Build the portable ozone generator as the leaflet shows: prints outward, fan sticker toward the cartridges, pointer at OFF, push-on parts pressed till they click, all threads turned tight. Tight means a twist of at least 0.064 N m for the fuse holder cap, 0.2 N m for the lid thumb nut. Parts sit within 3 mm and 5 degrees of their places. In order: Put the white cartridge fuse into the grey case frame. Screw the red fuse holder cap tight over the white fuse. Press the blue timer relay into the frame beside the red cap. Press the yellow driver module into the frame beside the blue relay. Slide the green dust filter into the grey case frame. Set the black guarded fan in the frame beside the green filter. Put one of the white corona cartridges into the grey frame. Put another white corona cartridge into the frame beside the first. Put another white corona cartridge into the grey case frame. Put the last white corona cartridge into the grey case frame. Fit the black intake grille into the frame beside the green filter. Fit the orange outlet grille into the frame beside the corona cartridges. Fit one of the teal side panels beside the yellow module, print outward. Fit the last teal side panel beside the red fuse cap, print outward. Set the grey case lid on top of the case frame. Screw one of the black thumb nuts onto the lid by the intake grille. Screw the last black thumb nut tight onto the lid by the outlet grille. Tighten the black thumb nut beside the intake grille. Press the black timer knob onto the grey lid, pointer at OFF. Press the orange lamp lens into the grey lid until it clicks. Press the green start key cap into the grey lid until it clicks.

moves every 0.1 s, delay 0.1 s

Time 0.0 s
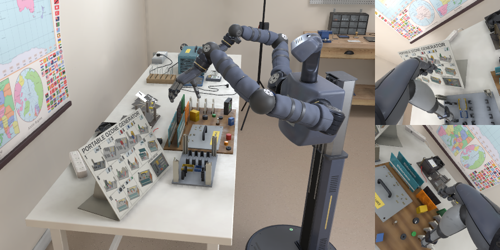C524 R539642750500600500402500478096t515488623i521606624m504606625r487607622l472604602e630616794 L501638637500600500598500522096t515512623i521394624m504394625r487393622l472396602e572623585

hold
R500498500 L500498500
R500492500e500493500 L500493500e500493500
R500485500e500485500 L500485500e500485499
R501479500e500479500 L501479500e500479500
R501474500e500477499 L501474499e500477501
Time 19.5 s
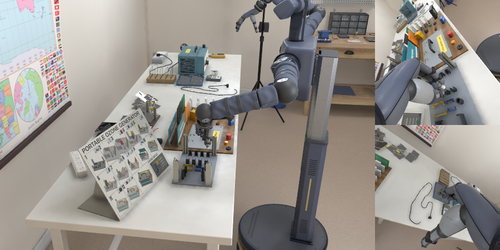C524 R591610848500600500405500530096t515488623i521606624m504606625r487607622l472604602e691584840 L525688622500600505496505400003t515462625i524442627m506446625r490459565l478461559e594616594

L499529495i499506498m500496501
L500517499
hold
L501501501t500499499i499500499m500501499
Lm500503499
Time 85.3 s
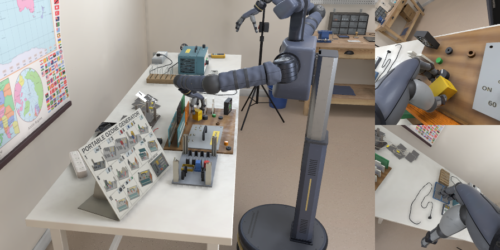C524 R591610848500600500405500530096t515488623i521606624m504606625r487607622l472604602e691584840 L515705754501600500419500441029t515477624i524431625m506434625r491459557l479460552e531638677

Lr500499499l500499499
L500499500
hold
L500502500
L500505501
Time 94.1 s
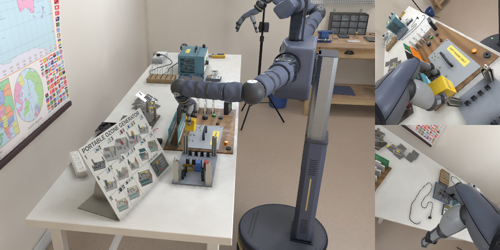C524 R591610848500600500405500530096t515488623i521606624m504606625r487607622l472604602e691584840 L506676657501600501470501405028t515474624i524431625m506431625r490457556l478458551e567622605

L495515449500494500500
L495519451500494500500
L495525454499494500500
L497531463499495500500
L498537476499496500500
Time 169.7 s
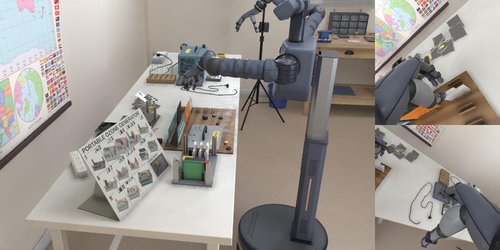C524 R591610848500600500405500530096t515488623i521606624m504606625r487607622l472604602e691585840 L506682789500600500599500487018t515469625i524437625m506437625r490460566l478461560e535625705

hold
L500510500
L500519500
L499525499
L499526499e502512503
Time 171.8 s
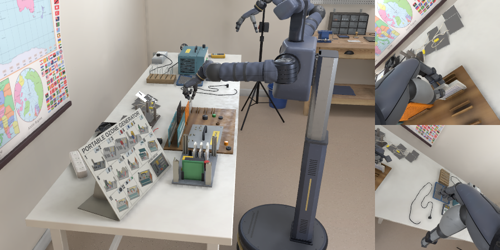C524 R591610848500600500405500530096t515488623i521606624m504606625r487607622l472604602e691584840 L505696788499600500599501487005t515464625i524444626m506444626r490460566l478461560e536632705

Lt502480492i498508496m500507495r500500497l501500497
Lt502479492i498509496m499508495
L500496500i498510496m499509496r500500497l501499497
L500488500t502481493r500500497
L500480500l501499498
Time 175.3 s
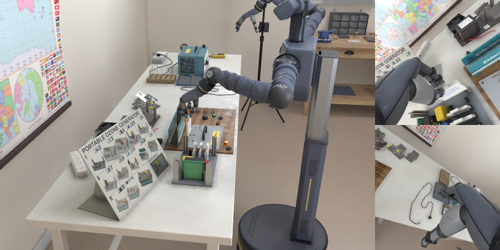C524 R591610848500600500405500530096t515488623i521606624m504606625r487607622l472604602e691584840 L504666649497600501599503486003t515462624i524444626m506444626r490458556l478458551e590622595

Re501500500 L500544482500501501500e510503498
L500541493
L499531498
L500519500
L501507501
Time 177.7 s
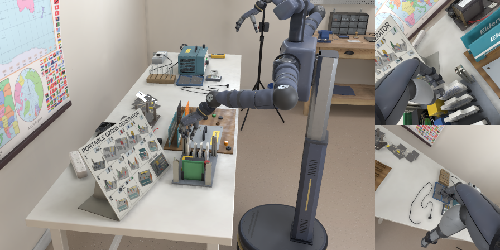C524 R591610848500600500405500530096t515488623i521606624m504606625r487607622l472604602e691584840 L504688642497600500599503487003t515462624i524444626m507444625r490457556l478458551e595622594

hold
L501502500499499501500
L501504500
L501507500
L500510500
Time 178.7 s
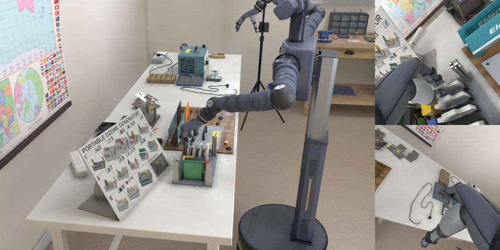C524 R591610848500600500405500530096t515488623i521606624m504606625r487607622l472604602e691584840 L505695642496600500599504488003t515462624i524444626m507444625r490457556l478458551e593622594

hold
L500500500500499500500
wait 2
Lt502486495i499507497m500507496
Lt501495499i500502499m500503499
Lt500501500i500499500m500499500
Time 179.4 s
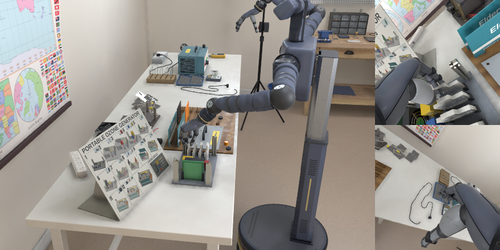C524 R591610848500600500405500530096t515488623i521606624m504606625r487607622l472604602e691584840 L505696642496600500599504489003t515462624i524444626m506444625r490457556l478458551e593622594

Lt500502500i499498500m500498500
Lt500503500i500497500m500497500
Lt500503500i500497500m500497500
hold
Li500498500m500499500r500500503l500500502
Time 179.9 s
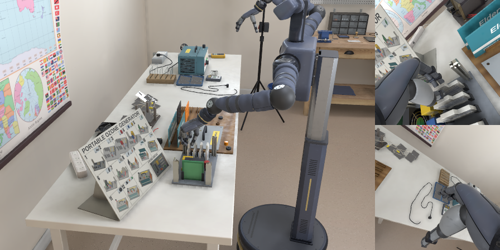C524 R591610848500600500405500530096t515488623i521606624m504606625r487607622l472604602e691584840 L504695642496600500599504489011t515466625i524441626m506440625r490457556l478458551e593622594

L501499500r500500504l500501504
L501492500r500501504
L500483502l500500503
L498476514r500502504l501502503
L496474529
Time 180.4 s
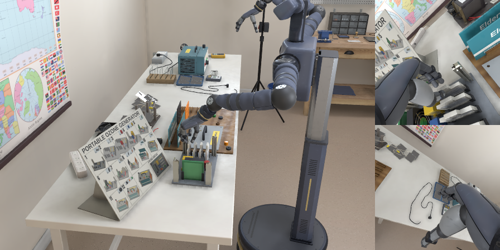C524 R591610848500600500405500530096t515488623i521606624m504606625r487607622l472604602e691584840 L505691643496600500599504489012t515467625i524439626m506439625r490458560l478459555e594622594

L494479542r500502503l500500502
L493485549500501499500r500501503l500500502
L493489552r500500502
L493491552r500500502
L494492552l501500501e454498524
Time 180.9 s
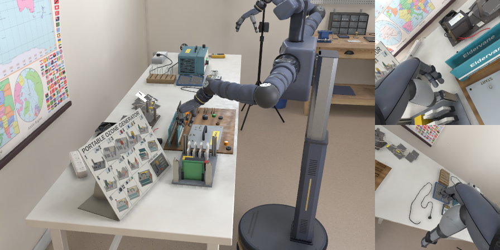C524 R591610848500600500405500530096t515488623i521606624m504606625r487607622l472604602e691584840 L501681667497600500599503488012t515467625i524439626m506439625r490460565l478461559e579623599

L494493552500500499500e454496529
L493494552e456496533
L493496553e458498537
L493496553e461497539
L493497553500500499500e464496540
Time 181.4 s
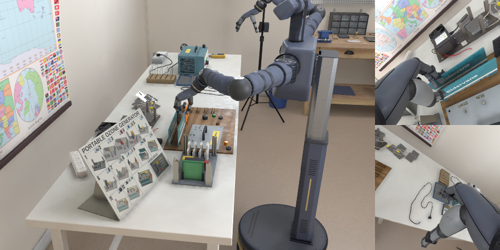C524 R591610848500600500405500530096t515488623i521606624m504606625r487607622l472604602e691584840 L497678695498600500599502488012t515467625i524439626m506439625r490460566l479461559e555621615

L494497553
L494497553
L494498552500501500500
L493499552
L493500553e482499548
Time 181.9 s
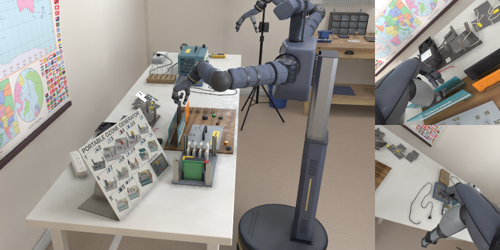C524 R591610848500600500405500530096t515488623i521606624m504606625r487607622l472604602e691584840 L494677724499600499599501487012t515467625i524439626m506439625r490460566l479461560e537621639

L494500552501500499500e485498550
L494501549e489500548
L495503544
L497506532
L498507519
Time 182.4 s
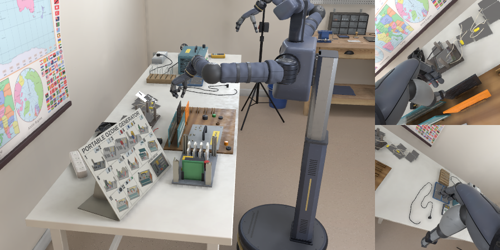C524 R591610848500600500405500530096t515488623i521606624m504606625r487607622l472604602e691584840 L490678750500600500599499487012t515467625i524439626m506439625r490460566l479461560e530621665

L498505507
L499502501
hold
hold
L500509499
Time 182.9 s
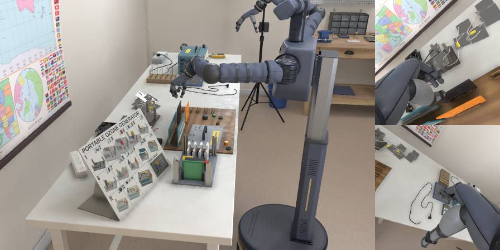C524 R591610848500600500405500530096t515488623i521606624m504606625r487607622l472604602e691584840 L490680753500600500599500487012t515467625i524439626m506439625r490460566l479461560e529623670

L500519499
L499526499
L499526499e501512501
L500523499e501509501
L501516500e500505503
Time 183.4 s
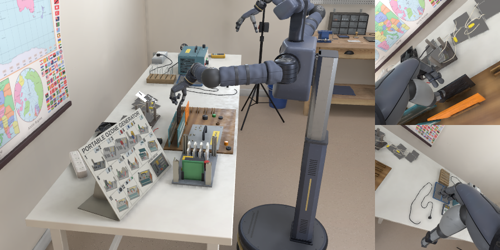C524 R591610848500600500405500530096t515488623i521606624m504606625r487607622l472604602e691584840 L489691752500600500599500487012t515467625i524439626m506439625r490460566l479461560e530628670

L501509500e500504501
hold
hold
hold
Lt500495500i499505500m500504500
Lt500494500i499506500m500505500
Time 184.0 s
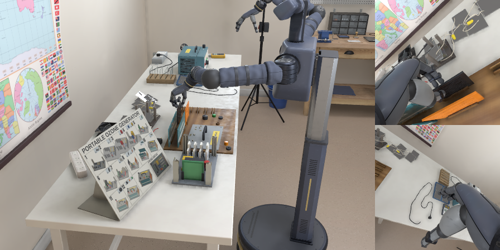C524 R591610848500600500405500530096t515488623i521606624m504606625r487607622l472604602e691584840 L490694752500600500599500487012t515467625i524439626m506439625r490460566l479461560e530629671

Li500506500m500505500
Lt500494500i500506500m500505500
L500499500t500496500i500506500m500505500
L500492500t500496499i499503499m500501499
L500484500t501489495i499505497m500503497r500500498l500500499
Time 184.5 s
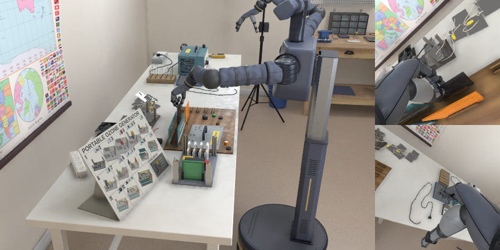C524 R591610848500600500405500530096t515488623i521606624m504606625r487607622l472604602e691584840 L490694753500600500599500487001t515462626i524446627m506446626r490460566l479461560e530629671

L500478500t502482493i498507496m499506496r500500497l500500497
L500473499t502480492i498508496m499507497
L500463500m499508497r500500497
L500454499i498509496r500500497l501499498e500475498
L499450494500499500500m500508496l501499498e501473493
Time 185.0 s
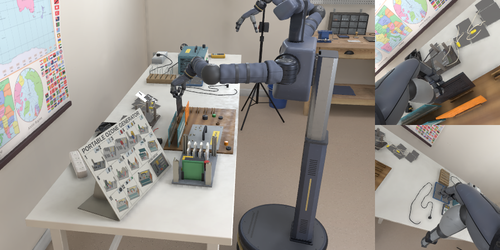C524 R591610848500600500405500530096t515488623i521606624m504606625r487607622l472604602e691584840 L490678753500600500599500487000t515460624i524446626m506445625r490460563l479460557e529624669

L497452485500497500500r500500497l501499498e502475489
L493465469500493500500r500500497l500500498e504482477
L490479453500489500500
L489489445500487500500r500499497l500500498
L490492444500486500500
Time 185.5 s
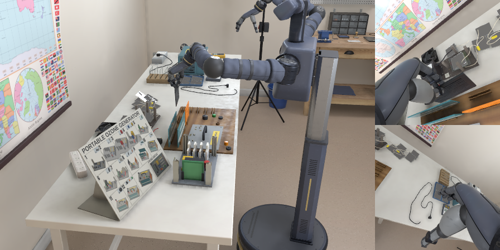C524 R591610848500600500405500530096t515488623i521606624m504606625r487607622l472604602e691585840 L486660737499600501600501500000t515460624i524446625m507445625r490460559l479460553e531613660

L492494444499486500500e511497463
L494494444499485500500r499499499l500499499e512497466
L495495445500484500500e514498466
L496496444500484500500e515500468
L498497443499483500500t503483494r500498499e516501469
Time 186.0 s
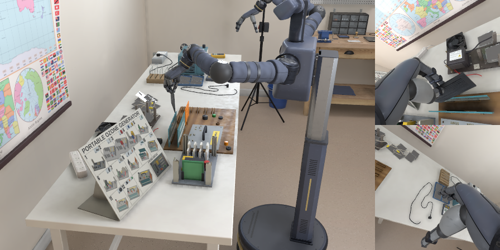C524 R591610848500600500405500530096t515488623i521606624m504606625r487607622l472604602e691584840 L483657707499600501596501527000t515460624i524446625m507445625r490459557l478459552e538612640

L500498443499483500500e517503470
L501498443499483500500e518501472
L503499444499482500500
L505499444499482501500
L506499444500482501500
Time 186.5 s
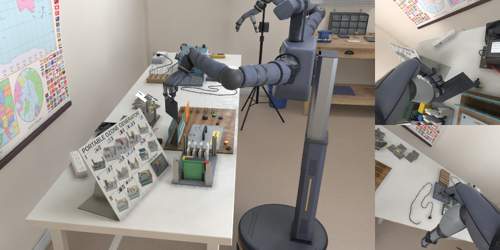C524 R591610848500600500405500530096t515488623i521606624m504606625r487607622l472604602e691584840 L483656676498600499582502557000t515460624i524446625m507445625r490457556l478458551e547613624

L508500444500482500500
L510500444499482500500
L511501445499482500500
L512501445499483500500
L514501445499483500500
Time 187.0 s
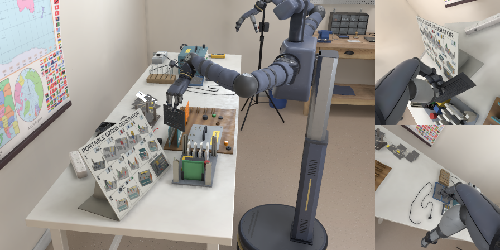C524 R591610848500600500405500530096t515488623i521606624m504606625r487607622l472604602e691584840 L489656646498600498559503581000t515460624i524446625m507445625r490457556l478458551e560616611

L516502446499484500500
L518503447499485500500
L519504447499485500500
L520505447500485500500
L521507448500486500500
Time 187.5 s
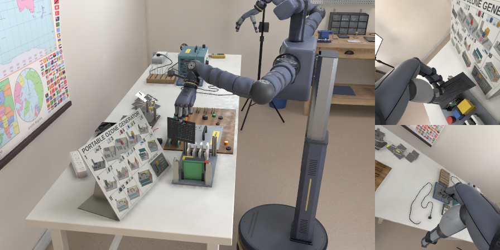C524 R591610848500600500405500530096t515488623i521606624m504606625r487607622l472604602e691584840 L498658617499600497533504594000t515460624i524446625m507445625r490457556l478458551e574620601

L521509452499488500500
L520512458499490500500
L514514472499493500500
L507515486499496500500
L502510496
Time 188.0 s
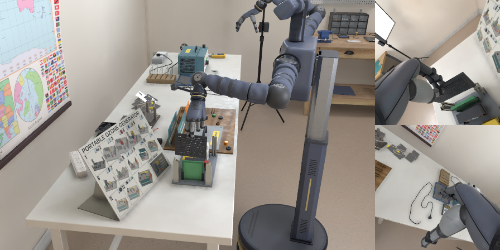C524 R591610848500600500405500530096t515488623i521606624m504606625r487607622l472604602e691584840 L508664596499600496516504599000t515460624i524446625m507445625r490457556l478458551e588622595

Lt504482493m499509496l500500499
hold
hold
L501501501500499500500
L501503501500497499500
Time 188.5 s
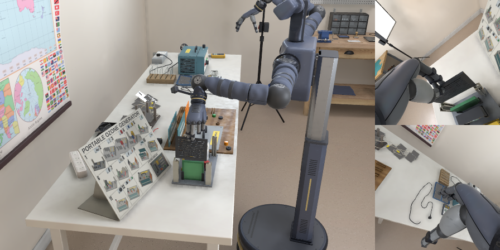C524 R591610848500600500405500530096t515488623i521606624m504606625r487607622l472604602e691584840 L508666595499600495515505599000t515460624i524446625m506446625r490457556l478458551e589622595

L501504501500497498500
L501504502500498499500
hold
hold
hold
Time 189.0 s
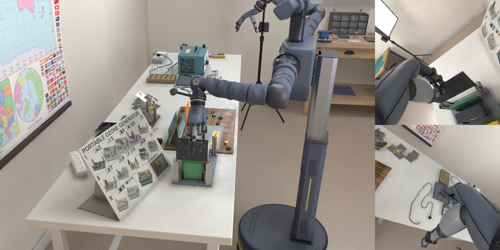C524 R591610848500600500405500530096t515488623i521606624m504606625r487607622l472604602e691584840 L508667596501600495511504599000t515460624i524446625m506446625r490457556l478458551e587622596

hold
L500500500499500499500
L500501500
hold
L500501499500501499500
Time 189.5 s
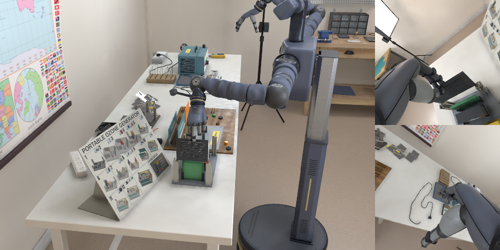C524 R591610848500600500405500530096t515488623i521606624m504606625r487607622l472604602e691584840 L509668596502600495511505599000t515460624i524446625m506446625r490457556l478458551e587622596

hold
L500500500
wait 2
L500501501500500501500
L500503501
L500505500
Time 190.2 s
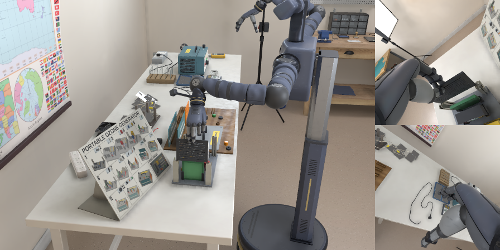C524 R591610848500600500405500530096t515488623i521606624m504606625r487607622l472604602e691584840 L508668596502600495512505599000t515460624i524446625m506446625r490457556l478458551e587622596

L500506500
L500506500
L500505500
hold
hold
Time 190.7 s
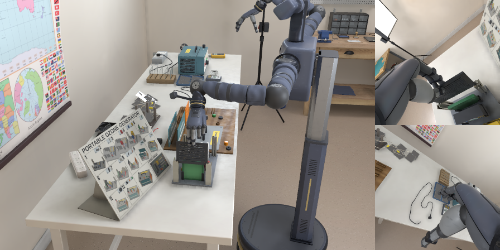C524 R591610848500600500405500530096t515488623i521606624m504606625r487607622l472604602e691584840 L508671596502600495512505599000t515460624i524446625m506446625r490457556l478458551e587622596

hold
L500508500
L500518500
L500524500
L500527500
L500528500
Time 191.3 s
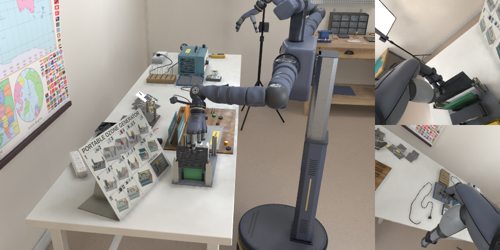C524 R591610848500600500405500530096t515488623i521606624m504606625r487607622l472604602e691584840 L508678596502600495512505599000t515460624i524446625m506446625r490457556l478458551e586622596

L501528500
L501524500
L500519500t502482493m499509495
L500513501
L500509500
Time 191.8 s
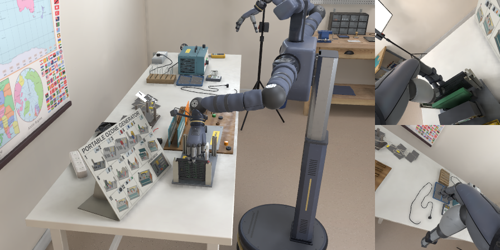C524 R591610848500600500405500530096t515488623i521606624m504606625r487607622l472604602e691584840 L508691596502600495512505599000t515460624i524446625m506446625r490457556l478458551e584623597

L500504500
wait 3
L500500500t501491497i499505499m500504498
Lt501500500i500501500m500501500
Lt500502500i500499500m500499500
Lt500503500i500497500m500497500
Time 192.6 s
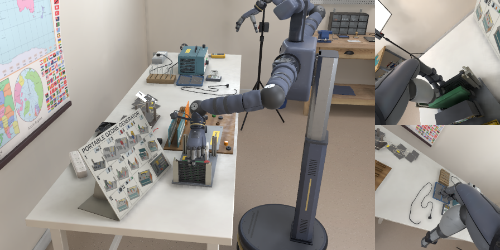C524 R591610848500600500405500530096t515488623i521606624m504606625r487607622l472604602e691584840 L508694596502600495512505599001t515461625i525446626m506445626r490457556l478458551e584623597

L500501500t500503499i500496499m500496499
Lt500506500i500494500m500494500r500501502l500501501
Lt500505500i499496500m500497500r500503504l501502505
Lt500503500r500501505l500501504
Lr500501503l501502504
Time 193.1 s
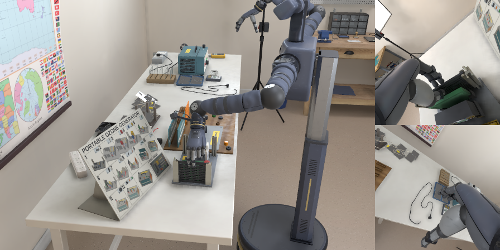C524 R591610848500600500405500530096t515488623i521606624m504606625r487607622l472604602e691584840 L508694596502600495512505599011t515465624i524440626m506439625r490459559l478460553e583623597

Lt500502500r500499504l501501504
L500494501t500503501l501501504
L500485501r500499503l500499503
L500477509500502500500r500500502l500500502
L500472524500507500500t500499500l500500501
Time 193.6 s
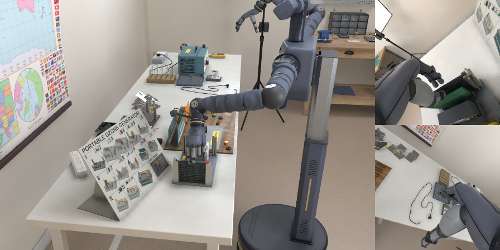C524 R591610848500600500405500530096t515488623i521606624m504606625r487607622l472604602e691584840 L508690596502600495512505599014t515468625i524439626m506440625r490458564l479461559e584623597

L499474539500511500500r500501501
L498480549501513500500r500501501
L497486555501514500500
L497489556501515500500r500501501
L497491556501516500500
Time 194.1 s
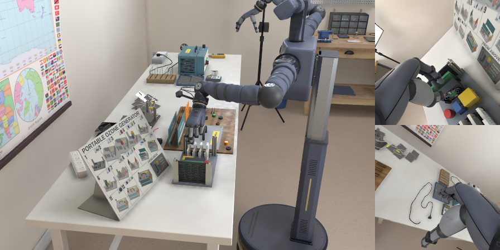C524 R591610848500600500405500530096t515488623i521606624m504606625r487607622l472604602e691584840 L507678620500600495534505594013t515467625i524439626m506440625r490459565l479461559e582622598

L498493556501516499500
L498494556501517500500e474498513
L498495556501517500500e473496515
L498495556501518500500e471497517
L498496556501518499500e470499520
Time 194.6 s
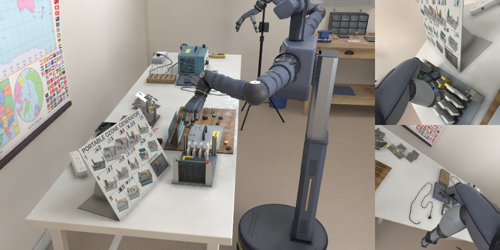C524 R591610848500600500405500530096t515488623i521606624m504606625r487607622l472604602e691584840 L506675650499600496561504579013t515467625i524439626m506440625r490460566l479461559e569622604

L497496556501518499500e471499524
L498497556501518500500e471498525
L498498556501519500500e472498528
L498498557501519500500e473498528
L498499557501518500500e473500532
